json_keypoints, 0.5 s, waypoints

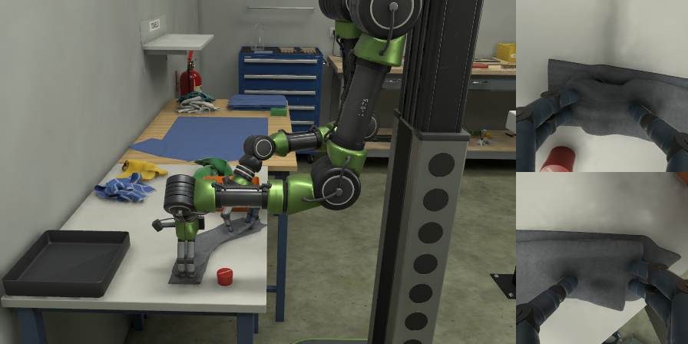R 374 -63 22, 0 1 -100, -74 -68 -1, 55, tips 0 -36 146, 12 38 146, -12 36 146. L 495 154 21, 0 0 -100, 1 -100 0, 57, tips 0 38 145, 12 -34 146, -12 -39 146. Base. Camera 319 1194 686, 0 -93 -37, -100 -1 1
{"right": {"points": [373.6, -64.0, 142.3, 401.5, -37.6, 22.6, 345.9, -88.6, 22.1], "thumb": [0.0, -35.6, 145.5], "index": [11.5, 37.6, 146.0], "middle": [-11.5, 36.3, 146.2]}, "left": {"points": [494.9, 153.9, 140.6, 495.4, 115.3, 20.5, 494.3, 192.7, 20.6], "thumb": [0.0, 38.2, 145.1], "index": [11.5, -33.7, 146.3], "middle": [-11.5, -39.2, 145.6]}, "base": [0.0, 0.0, 0.000]}

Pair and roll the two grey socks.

{"right": {"points": [368.2, -69.0, 139.4, 388.1, -50.0, 19.5, 348.5, -86.3, 19.2], "thumb": [0.0, -24.0, 143.4], "index": [11.5, 27.1, 145.9], "middle": [-11.5, 26.4, 145.5]}, "left": {"points": [494.5, 161.8, 136.9, 494.8, 143.0, 16.9, 494.3, 180.8, 16.9], "thumb": [0.0, 14.6, 140.1], "index": [11.5, -16.2, 143.1], "middle": [-11.5, -19.1, 143.3]}}
